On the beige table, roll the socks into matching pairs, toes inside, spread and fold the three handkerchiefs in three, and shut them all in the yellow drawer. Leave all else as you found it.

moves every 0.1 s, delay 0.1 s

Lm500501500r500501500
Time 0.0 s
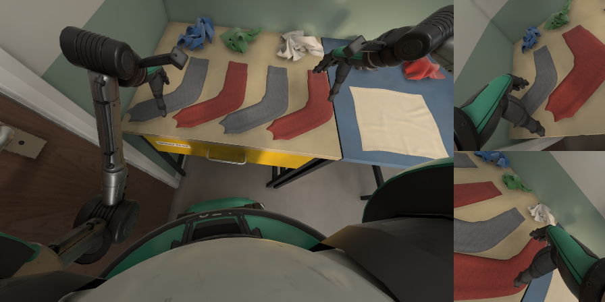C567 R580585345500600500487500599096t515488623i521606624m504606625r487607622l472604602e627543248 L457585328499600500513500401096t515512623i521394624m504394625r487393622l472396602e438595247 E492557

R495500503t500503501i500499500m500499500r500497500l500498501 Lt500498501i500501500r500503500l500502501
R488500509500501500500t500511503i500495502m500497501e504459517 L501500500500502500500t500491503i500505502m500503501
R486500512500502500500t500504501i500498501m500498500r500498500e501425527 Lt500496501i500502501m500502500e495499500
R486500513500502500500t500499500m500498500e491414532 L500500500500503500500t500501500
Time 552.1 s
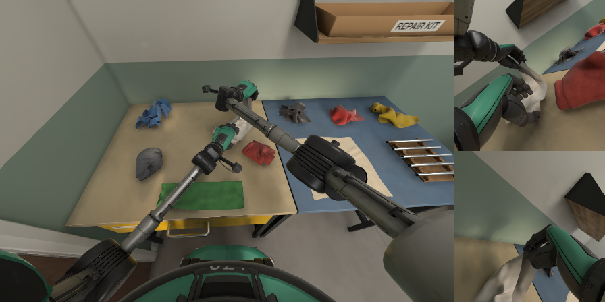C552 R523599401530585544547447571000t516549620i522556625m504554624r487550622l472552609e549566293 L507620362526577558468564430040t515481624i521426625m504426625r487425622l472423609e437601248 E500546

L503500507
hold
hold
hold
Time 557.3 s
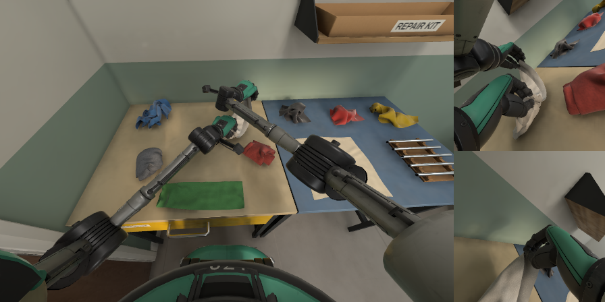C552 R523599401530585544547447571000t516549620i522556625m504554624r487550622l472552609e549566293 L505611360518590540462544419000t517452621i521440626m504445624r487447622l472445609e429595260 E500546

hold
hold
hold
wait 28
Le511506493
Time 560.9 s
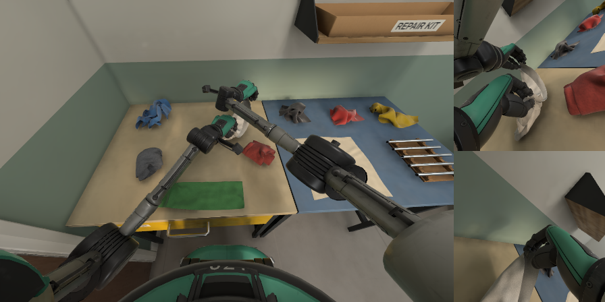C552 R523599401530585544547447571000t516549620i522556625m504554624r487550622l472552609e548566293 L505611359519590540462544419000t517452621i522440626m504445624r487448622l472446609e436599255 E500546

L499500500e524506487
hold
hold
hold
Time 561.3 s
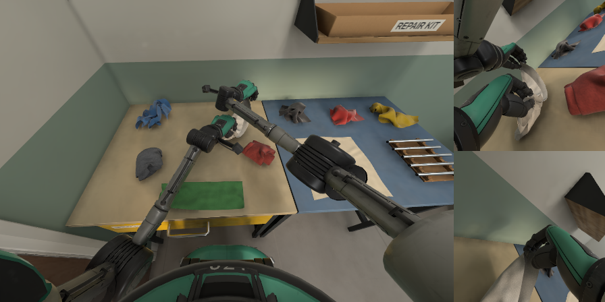C552 R523599401530585544547447571000t516549620i522556625m504554624r487550622l472552609e548566293 L505611360518590540462544418000t517452621i522440626m504445624r487448622l472446609e445601250 E500546

hold
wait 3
R499495499 L494494500e489498504
R498491498500501500500 L488489499e478496508
R498488498 L483485500e471494510
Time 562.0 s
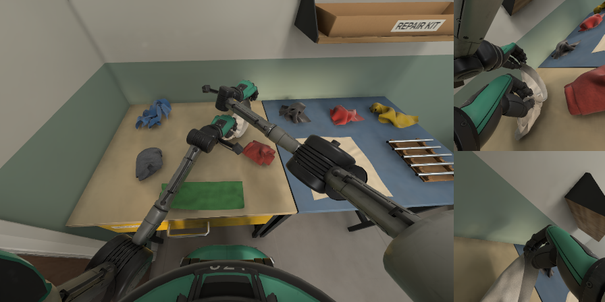C552 R523599401529585544547447571000t516549620i522556625m504554624r487550622l472552609e549566293 L504610359518590540462544418000t517452621i522440626m504445624r487448622l472446609e444601251 E500546

R497489497500501500500 L483486500e472493509
R497488497500501500500 L484485500e477494507
R498488497 L484485500501500500500
R497488497500501500500 L484485501
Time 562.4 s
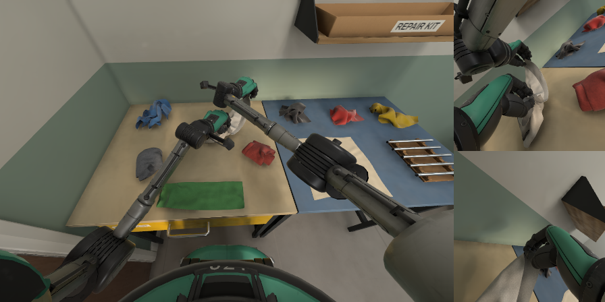C552 R522594400530585544548447570000t516549620i522556625m504554624r487550622l472552609e549565293 L498605359518590540462544419000t517452621i522440626m504445624r487448622l472446609e434599254 E500546

R497488496500502500500 L484484501
R496488496 L484484501
R496488496500501500500 L483485501
R497489495500501500500 L484485501
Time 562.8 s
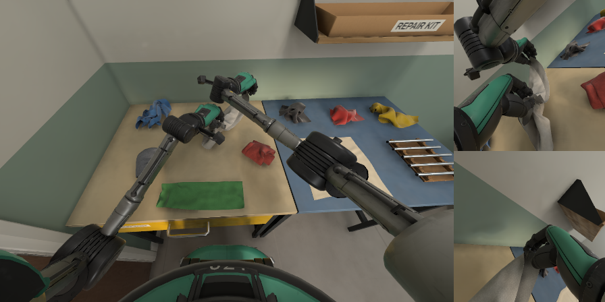C552 R521589398531585543549447569000t516549620i522556625m504554624r487550622l472552609e549564293 L491598360518589541462545419000t517452621i523440626m504445624r487448622l472446609e429597255 E500546

R496489495 L485485501
R496488495500501500500 L484484502
R496488495500501500500 L484484502
R496488494500502499500e500495503 L484484502501500499500
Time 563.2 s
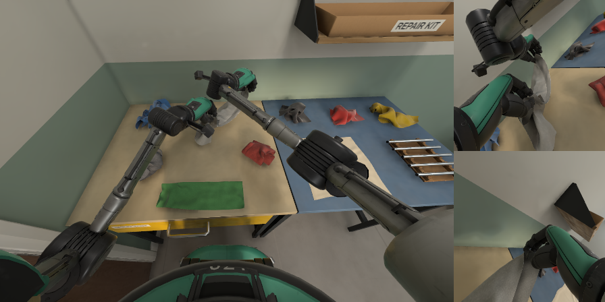C552 R519585397531585543550447568000t516549620i522556625m504554624r487550622l472552609e548564294 L485592360518589541462545419000t517452621i523440626m504445624r487448622l472446609e424595256 E500546

R496488494501502499500e500492504 L484485502501501499500
R495488494501503499500e499491503 L484485503
R495488494e498492503 L484483504501501500500
R494489494500502500500e498493503 L485484505
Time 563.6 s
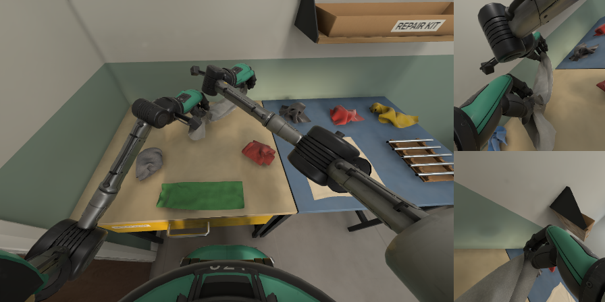C552 R518580394533584543551445566000t516549620i522556625m504554624r487550622l472552609e548561295 L478586361519589542462546420000t517452621i523440626m504445624r487448622l472446609e420593257 E500546

R495487493501502499500e499492503 L484483506501501499500
R494488493501503499500e499490504 L484484507
R494488492e500488505 L484484507501501500500
R494488492500502499500e500488505 L485484508501501500500
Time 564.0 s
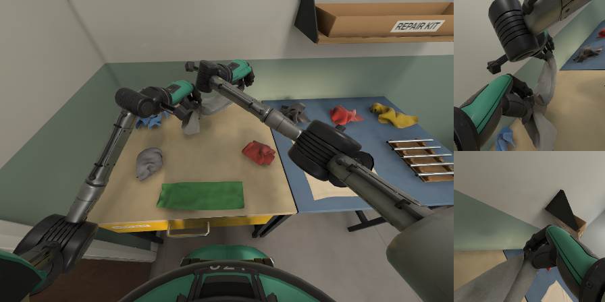C552 R516575392535583543553444564000t516549620i522556625m504554624r487550622l472552609e548558296 L472579363521588543461547421000t517452621i523440626m504445624r487448622l472446609e416590260 E500546

R494487492501502499500e500486504 L485483509
R494488491501503499500e499487504 L484484509500501500500
R493487491e498486504 L484483510501502500500
R493488491500502500500e498486504 L484484511
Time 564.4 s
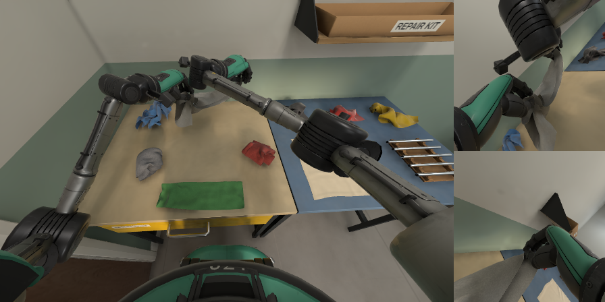C552 R513570388538582543554443562000t516549620i522556625m504554624r487550622l472552609e548553298 L466573367521588543460548422000t517452621i523440626m504445624r487448622l472446609e413586263 E500546

R493488491500502500500e497485504 L484482511501501499500
R493488490500503499500e496485503 L485484511
R492487490e496484503 L485483511501501499500
R492487489501502499500e496484503 L484483512501501500500
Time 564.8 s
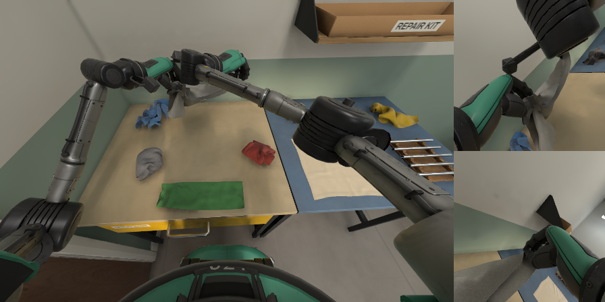C552 R510565385539581542556442560000t516549620i522556625m504554624r487550622l472552609e547547299 L459566371523587543459549423000t517452621i523440626m504445624r487448622l472446609e410582267 E500546

R493488490501502499500e496485502 L485484511501501500500
R495492493 L491489507
hold
hold
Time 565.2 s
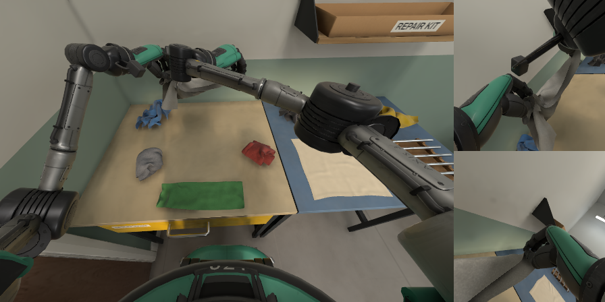C552 R507561381541580543556440557000t516549620i522556625m504554624r487550622l472552609e546542300 L454560375524587544458550424000t517452621i523440626m504445624r487448622l472446609e409578271 E500546

hold
hold
hold
hold
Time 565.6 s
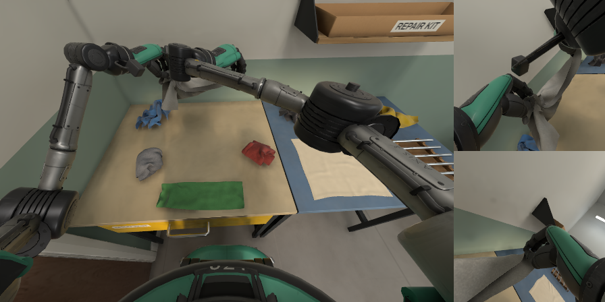C552 R507561381541581542556441558000t516549620i522556625m504554624r487550622l472552609e546542300 L454560375524587544458550424000t517452621i523440626m504445624r487448622l472446609e409578271 E500546

hold
hold
hold
hold
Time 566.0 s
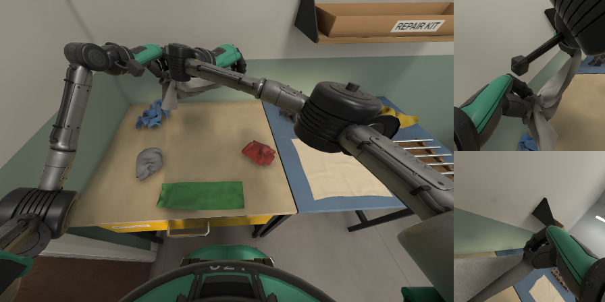C552 R507561381541581542556441558000t516549620i522556625m504554624r487550622l472552609e546542300 L454560375524587544458550424000t517452621i523440626m504445624r487448622l472446609e409578271 E500546

hold
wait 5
R500499500 L500499500t501482491i498518493m500505498
R500498500501499499500e502495501 L501499500t500494497i498512496m500501500r500497500l500497500
R500497500e504492501 Lt498510502i498502499m500495501r500492500l500493500
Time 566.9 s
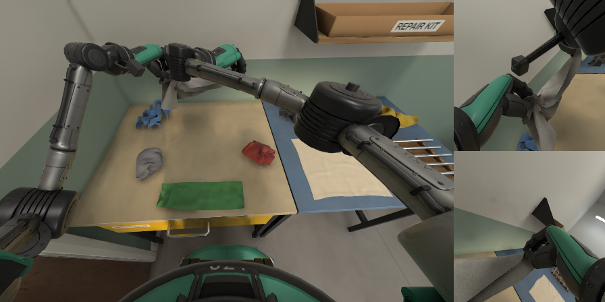C552 R507561381541581542556441558000t516549620i522556625m504554624r487550622l472552609e546542300 L454560375524587544458550424000t517452621i523440626m504445624r487448622l472446609e409578271 E500546

R500496499501498499500e504492502 L501499499t498513503m500496501r500493500l500494500
R499496499501498499500 L501499499t498519503i499495499m500490501r500492500l500491500
R499495499 L501499499t499510502i500497500m500497501r500497500l500496500
R499495499501499499500 L501500499t500508500i500493500m500493500r500493500l500492500
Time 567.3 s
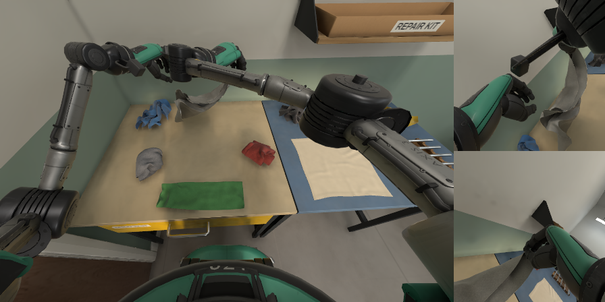C552 R507559381542579545554439558000t516549620i522556625m504554624r487550622l472552609e547539301 L454560375524587544458550424014t515468624i521439625m504438625r487439622l472437609e409578271 E500546

R498494499502498499500 L501500498t500502500i500497501m500498500r500497500l500497500
R498494499502498499500 Lt500506500i500492500m500493500r500492500l500492500
R498494500501498499500 L500499498t500502500i500498500m500498500r500498500l500498500
R499493500501499499500 Lt500507500i500493500m500493500r500493500l500493500
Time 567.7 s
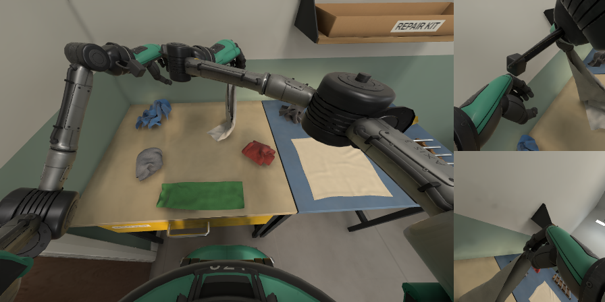C552 R506557381542578548552437558000t516549620i522556625m504554624r487550622l472552609e548538301 L455560375524587544458550424026t515474624i521433625m504432625r487432622l472430610e409578271 E500546

R498492500501498498500 L500500498t500507500i500493500m500493500r500493500l500493500
R498492499502496498500 L500501497t500507500
R498492499502494499500 L499502495
R498491499502493499500 L498505493501499499500
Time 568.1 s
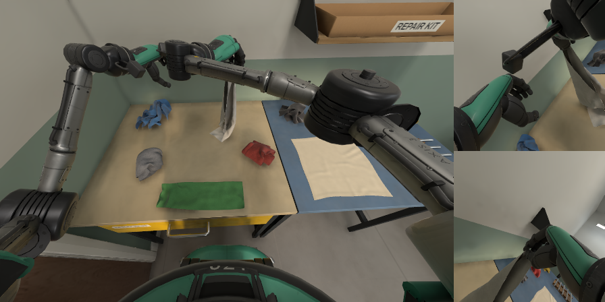C552 R506554381541576551548435559000t516549620i522556625m504554625r487550622l472552609e549537301 L455560374524587544458550424040t515481624i521425625m504425625r487425622l472423610e409578270 E500546

R497490499502492499500 L497508491
R496489499502492499500 L495511488501499500500
R496489499502492499500 L494513487501499500500
R495488500502492499500 L493515485
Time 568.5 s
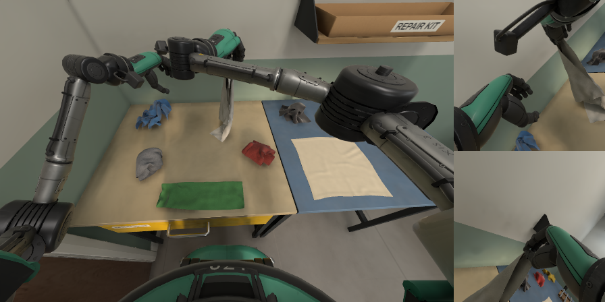C552 R504550381536574557540432562000t515549620i522555625m504554625r487550622l472552609e554536302 L453564370523586546459551424042t515481624i521425625m504425625r487425622l472423610e407581265 E500546

R495487500503492499500 L492517484
R495485500503492499500e509491501 L492519482500499499500
R495485500502492498500 L491520481501499499500
R494485500502492498500 L491521481501499500500
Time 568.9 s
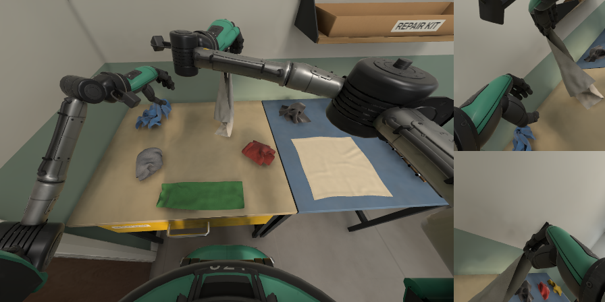C552 R502544381531571563532429563000t515549620i522555625m504554625r487550622l472552609e558534302 L450571363524585547461552424042t515481624i521425625m504425625r487425622l472423610e404584256 E500546

R494486500502493499500 L491519482
R496491500501495500500 L494513488500499500500
R499496500
hold
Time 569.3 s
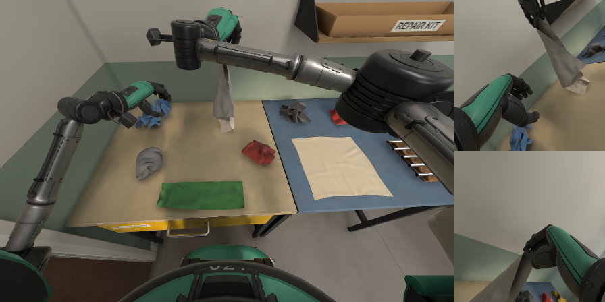C552 R500540382526569567525428565000t515549620i522555625m504554625r487550622l472552609e560531302 L447577358523585548462553425042t515482624i521425625m504425625r487425622l472423610e402587246 E500546

L501500500
hold
hold
hold
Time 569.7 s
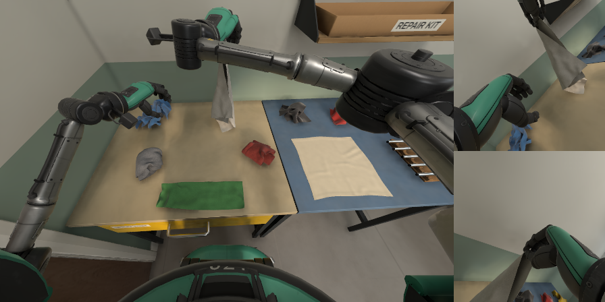C552 R500540382526569567525428565000t515549620i522555625m504554625r487550622l472552609e561531302 L447577357523585548462553424042t515482624i521425625m504425625r487425622l472423610e402587245 E500546

hold
hold
hold
hold
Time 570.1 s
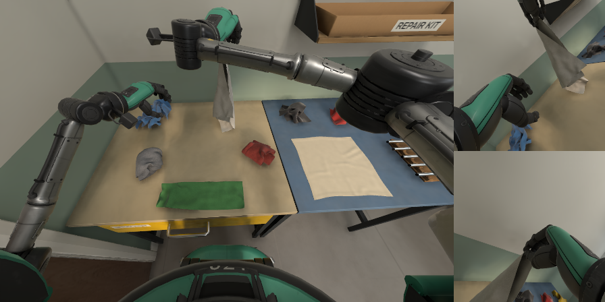C552 R500540382526569567525428565000t515549620i522555625m504554625r487550622l472552609e561531302 L447577357523585548462553424042t515482624i521425625m504425625r487425622l472423610e402587245 E500546

hold
hold
hold
hold
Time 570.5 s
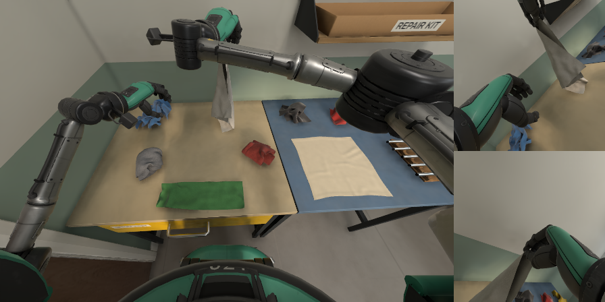C552 R500540382526569567525428565000t515549620i522555625m504554625r487550622l472552609e561531302 L447577357523585548462553424042t515482624i521425625m504425625r487425622l472423610e402587245 E500546

hold
hold
hold
hold
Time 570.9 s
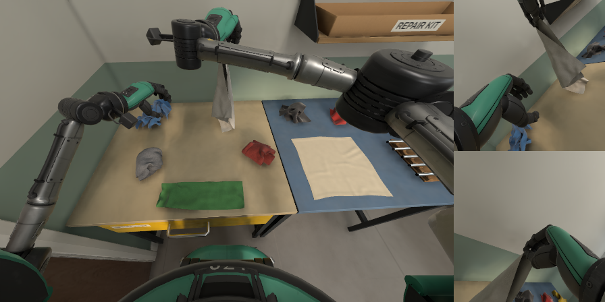C552 R500540382526569567525428565000t515549620i522555625m504554625r487550622l472552609e561531302 L447577357523585548462553424042t515482624i521425625m504425625r487425622l472423610e402587245 E500546

hold
hold
hold
hold
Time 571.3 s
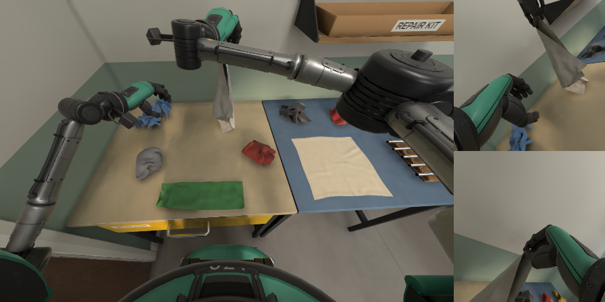C552 R500540382526569567525428565000t515549620i522555625m504554625r487550622l472552609e561531302 L447577357523585548462553424042t515482624i521425625m504425625r487425622l472423610e402587245 E500546

hold
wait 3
R496499500500501500500 L507501496500494500500
R492498501500502500500 L515502492501487500500
R490498501499503500500 L520502489501483500500
